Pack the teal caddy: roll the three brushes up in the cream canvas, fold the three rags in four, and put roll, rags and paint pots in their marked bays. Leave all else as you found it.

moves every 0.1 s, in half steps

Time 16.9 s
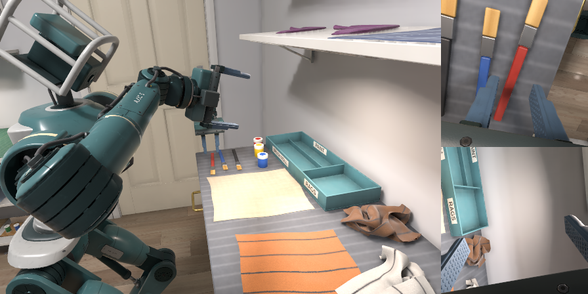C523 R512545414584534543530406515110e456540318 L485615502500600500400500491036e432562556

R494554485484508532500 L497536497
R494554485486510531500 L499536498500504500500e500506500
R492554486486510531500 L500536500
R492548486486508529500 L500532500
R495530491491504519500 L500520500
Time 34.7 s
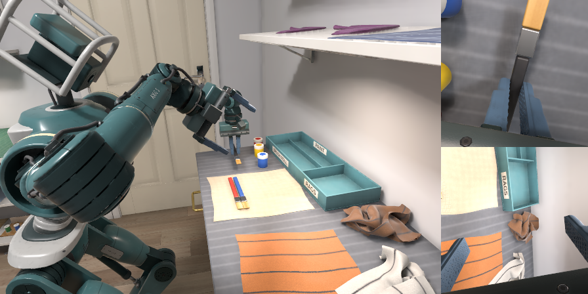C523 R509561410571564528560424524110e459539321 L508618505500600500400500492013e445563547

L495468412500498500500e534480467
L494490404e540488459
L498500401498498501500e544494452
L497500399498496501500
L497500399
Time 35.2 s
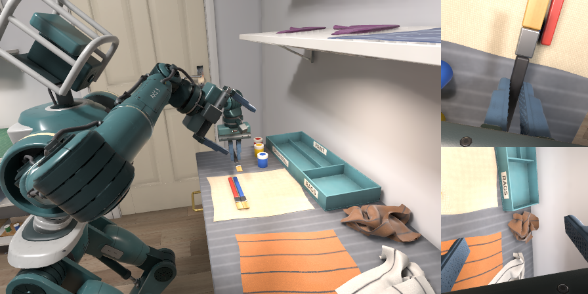C523 R509561410571564528560424524110e459538321 L507612477500600500401500490013e457559535

L498500401500496500500
L498500401
L497500405498498501500e535496433
L497508428e524496447
L498516452
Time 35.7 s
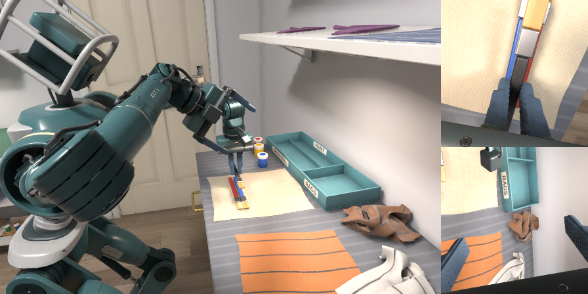C523 R509561410571564528560424524110e459538321 L506613452499600500401500487013e467559517

L499520463
L499518467
L500518479
L502518493
L499516498
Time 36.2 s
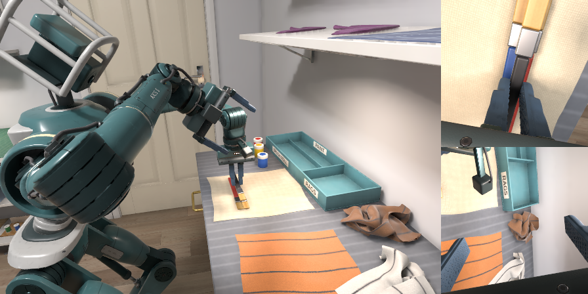C523 R509561410571564528560424524110e459539321 L506618445500600500401500487013e469562512

L499516498
L499516498
L501516498
hold
hold
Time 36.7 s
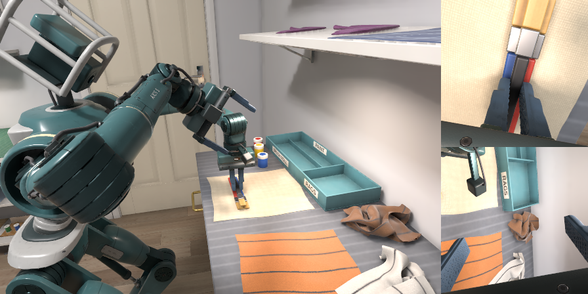C523 R509561410571564528560424524110e459539321 L506622445500600500401500487013e469564511

hold
L500500500500498500515
hold
hold
hold
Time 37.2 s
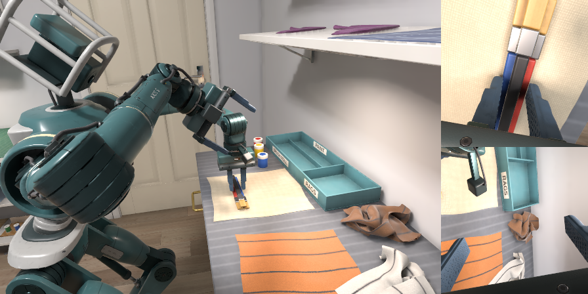C523 R509561410571564528560424524110e459539321 L506622445500600500401500487028e469564511

hold
hold
R498510499503506503500 L499486502
R496520499507512504500 L499472502
R494524500510514505500 L499466502
R494524500510514505494 L499468502499498498500
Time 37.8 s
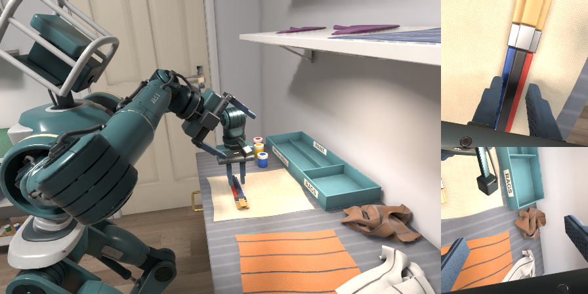C523 R508565410571565526564424514109e460539321 L506617445500600500401500486028e469562512

R492528500512518507500 L493480506498488494500
R492532502517524508493 L489492512495476491503
R491534505519526509500 L487498514493470490500
R490532507521524508494 L487498514493468490500e485490534
R489532505521524508500 L487498514493468490500
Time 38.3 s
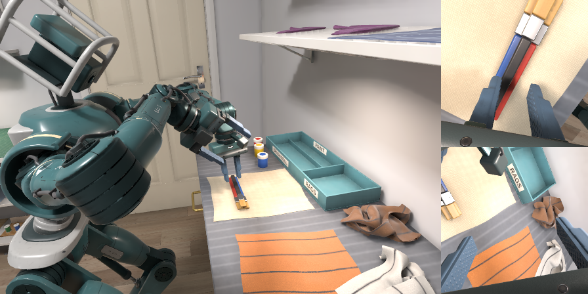C523 R506574411572566522569429487092e463541323 L503615448510599496408508463031e466560519

R490532503521526508494 L488496516492468488500
R491534505519526509500e517504514 L486498517493468490500
R491534505519526509493e517502514 L487498514493468490503
R489534505521524506500 L487498514493470490500
R489534505521524506494 L486498517493470490504
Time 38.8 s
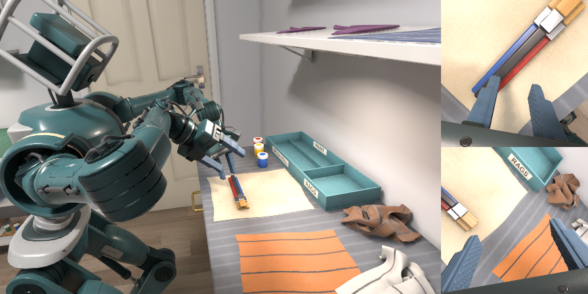C523 R503582412572567518567438460079e467544327 L500614452521598494422513439034e462558527

R491534505519526509500 L488496516493468490500
R489532505519526509494 L488496516493468490500
R488534503519526509500 L488496516493470490500
R488534503521526508494 L486498517495470489503
R489534505521524508500 L486498517495468489500
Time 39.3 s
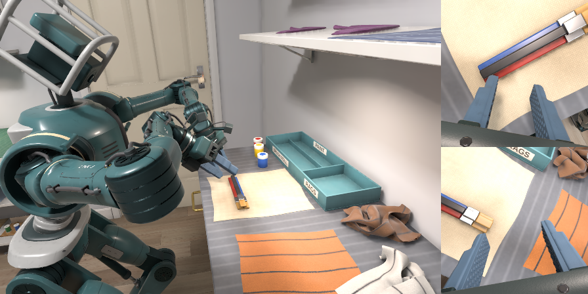C523 R500591413571569513558454433061e472548331 L496613457533594495445515418038e458559533

R491532505519524509494 L486496517493468490500
R489532505519526509500 L486496517493468490500
R489534505521526506493e513516517 L489498518492468488503
R489534505521524506500 L489498518492470488500
R489532505519524509494 L486496517493470490500e495496504
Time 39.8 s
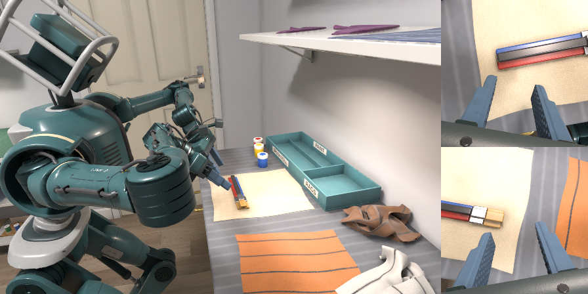C523 R497601415568572510541474412043e476554336 L492612462545589501477513403041e455560536

R489532505519526509500 L486496517493468490500
R489534505519526507500 L487500519495470489500
R490538507517520508500 L486512517492476488500
R492542507514516506500 L487522512492482486500
R490542507512514505500 L486528510493484483500
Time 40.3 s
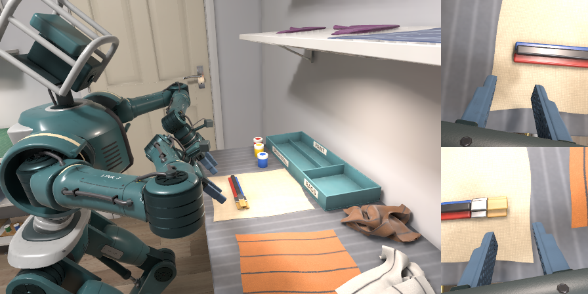C523 R494612416565575508523491403042e479562340 L489615466555583507502507400041e454562538

R490542507511512503500 L486530510493484483500
R490542507512512505500 L487528512491486484500
R490540507510512505500 L487524512492486486500
R493524504505508503500 L492516507495492491500
hold
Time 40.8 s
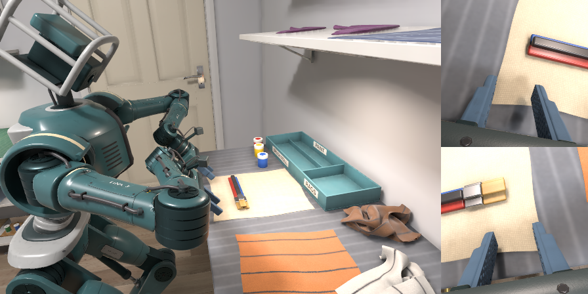C523 R492621418564576508513499401042e480570343 L486621469564576508513500401041e453569540

hold
hold
R502504499 L501504496
R502508501 L502508491
R502510501 L501510489e511502486
R501510502 L501510489e511502486
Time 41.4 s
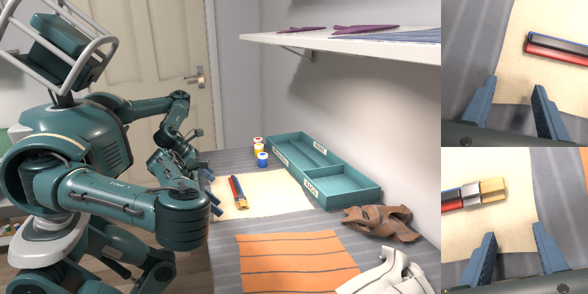C523 R492622418564576508514499401042e480571343 L486622468564576508513500401041e454570538

Le506500492
Re501496502
L500500500
R500500500
hold
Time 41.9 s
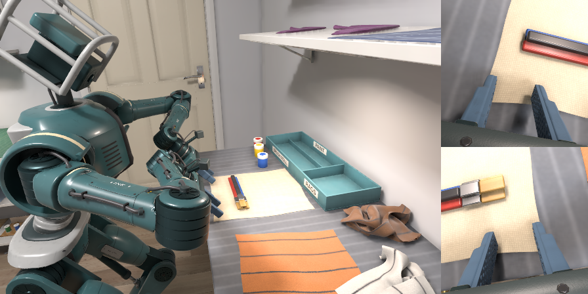C523 R492623418564576508514499401042e480571343 L486623467564576508513500401041e455570537

R500502500 L500502500
R500504500 L500504500
hold
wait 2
R500502500 L500502500
R500504500
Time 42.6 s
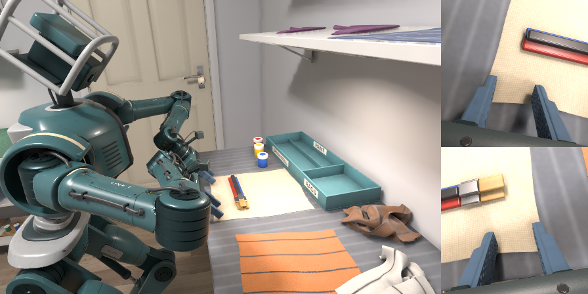C523 R492624418564576508514499401042e480572343 L486624467564576508513500401041e455570537

L500502500
hold
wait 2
R500502500 L500502500
R500504500 L500504500
hold
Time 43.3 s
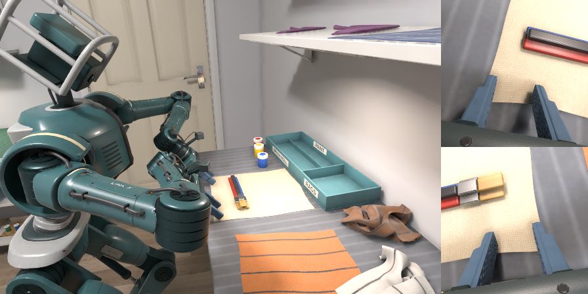C523 R492624418564576508514499401042e480572343 L486624467564576508513500401041e455571537

hold
hold
R500502500 L500504500
R500504500 L500506500
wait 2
R501502502500500500494 L499506498499500502495
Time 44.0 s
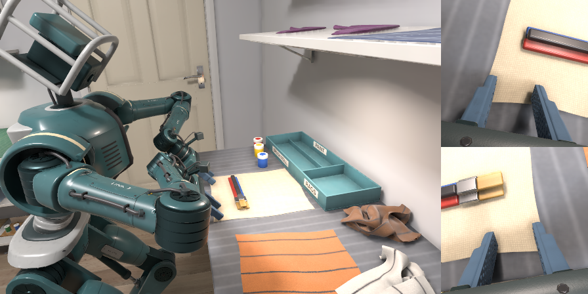C523 R492625418564576508514499401042e480572343 L486625467564576509513500401041e455571537

R499502504500500500490 L501506496499500502490
R500502506
R500502506501500502494 L500504494498500501494
R500502506 L502504491
R499502504500500500495 L502504493499500502495
